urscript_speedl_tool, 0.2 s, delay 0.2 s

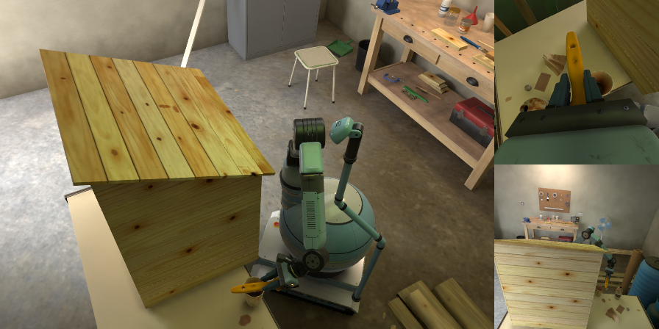R 72 1371 678, -77 63 -11, -15 0 99, 28. Camera 2365, 0 73 68, 100 0 0

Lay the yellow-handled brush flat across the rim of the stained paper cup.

speedl(in_tool([-0.019, 0.005, -0.001, 0.00, 0.00, 0.00]), a=5)
rq_move(252)
